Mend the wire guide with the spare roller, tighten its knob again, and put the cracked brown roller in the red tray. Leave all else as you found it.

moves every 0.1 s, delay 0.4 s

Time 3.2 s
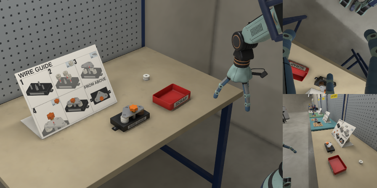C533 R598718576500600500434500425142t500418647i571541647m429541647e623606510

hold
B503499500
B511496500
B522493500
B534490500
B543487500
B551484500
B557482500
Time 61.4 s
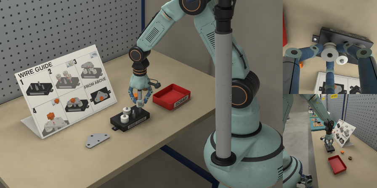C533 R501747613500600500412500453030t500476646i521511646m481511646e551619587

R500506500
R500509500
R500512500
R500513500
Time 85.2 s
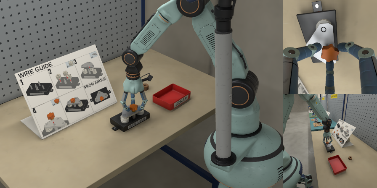C533 R494746604500600499519499402040t500472646i523513646m475514646e548619583

R500500500499510500500t500504500i498499500m503498500
R500500500500524500500t500502499i497498499m503498499
R500500500500540500500t500506497i491495495m508495496
R500500500500552500500t500510495i486492492m513492493
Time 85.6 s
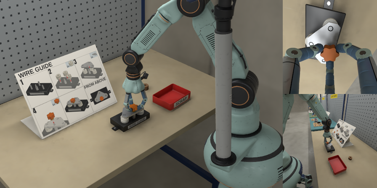C533 R494746604500600500542500409031t500477647i519511647m479512646e548619583

R500500500499558500500t500511495i485493492m513491493
R500500500499559500500
R500500501499559500500
R500499501500559500500
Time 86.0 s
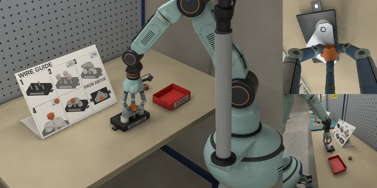C533 R494746604500600500499500400027t500479646i518510646m481512646e548619583

R500499501500558499500i486492493
R500500501499559500500
R500500501499558500500
R500499501500559500500
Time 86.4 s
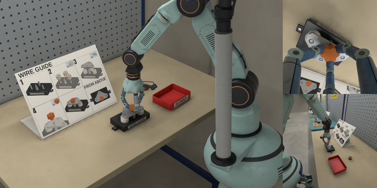C533 R494746604500600500422500437026t500480646i518510646m482511646e548619583

R500499501500559500500
R500500501500559500500
R500500501499560500500i484494493m511491494
R501499501499560500500
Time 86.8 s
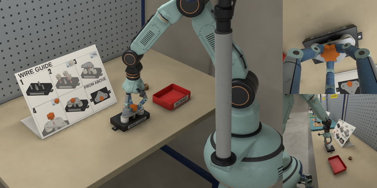C533 R494746604500600500402500519026t500479646i518510646m482511646e548619583

R501500501500558500500
R501500501500559500500
R501499500500559500500
R501500500500558500500
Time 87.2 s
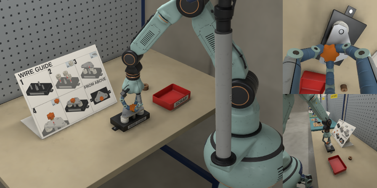C533 R493746604500600500452500588026t500479646i518510646m482511646e548620583

R501500500500559500500
R501500500499559500500
R501500500499559500500
R501500500500557500500t500508497i489495495m509495496
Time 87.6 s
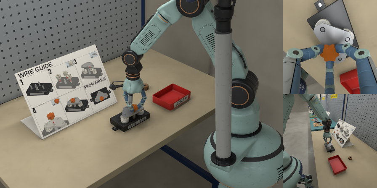C533 R493746604500600500536500593025t500479646i517510646m482510646e548619583

R500500500500550499500t500503499i496498499m503498499
R500500500500540500500t500499500i501501500m499501500
R500500500500523500500t500497500i503502500m498501500
R500500500500508500500t500495500i504503500m496502500
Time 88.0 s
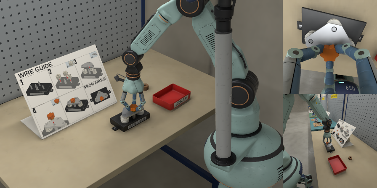C533 R494747604500600499591501542025t500479646i517510646m481510646e548619583

Rt500492500i508505500m493504500
Rt500494500i506504500
Rt500497500m497502500
R500500500500498500500
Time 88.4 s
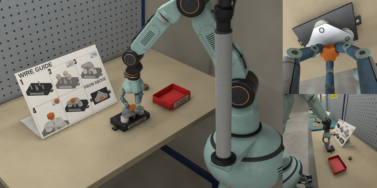C533 R494746604500600500599500485031t500476646i520511646m480512646e548619583

R500500500500486500500
R500500500500472500500
R500500500500459500500
R500500500500449500500
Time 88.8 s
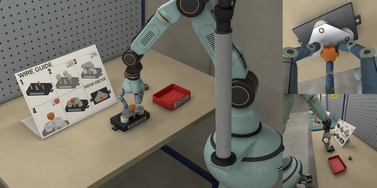C533 R494746604500600500599500485045t500469646i526515646m474515646e548619583

R500500500500445500500
R500500500501443500500
R500500500501443500500
R500500500500444500500
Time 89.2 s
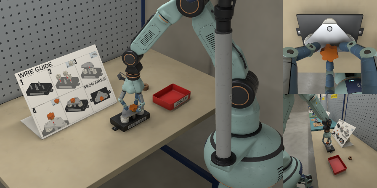C533 R494746604500600500595500531045t500469646i526515646m474515646e548619583

R500500500500444500500
R500500500500444500500
R500500500500444500500
R500500500500443500500
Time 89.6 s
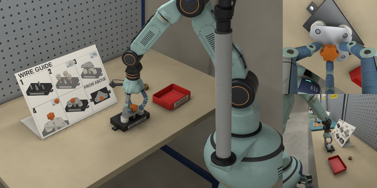C533 R494746604500600500539500592045t500469646i526515646m474515646e548619583

R500500500500444500500
R500500500500443500500
R500500500500443500500
R500500500500444500500
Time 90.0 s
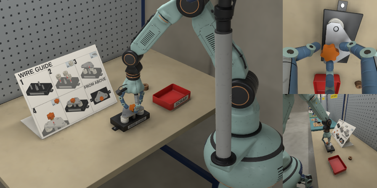C533 R494746604500600500457500590045t500469646i526515646m474515646e548619583

R500500500501443500500
R500500500501444500500
R500499500500444500500
R500500500500443500500
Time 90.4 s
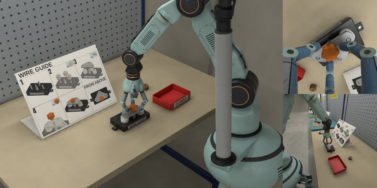C533 R494746604500600500408500538045t500469646i526515646m474515646e548619583

R500500500500444500500
R500500500501444500500
R500500500501444500500
R500500500500444500500t500505500i495497500m504498500
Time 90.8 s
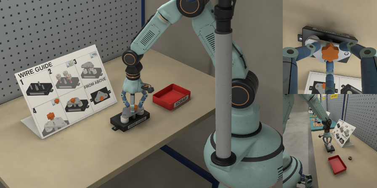C533 R494746604500600500410500456045t500469646i526515646m474515646e548619583

R500500500500450500500t500502500i499499500m501500500
R500500500500457500500t500505499i494496498m506497499
R500500500500469500500t500504500i496498500m503498500
R500500500500483500500m503498501
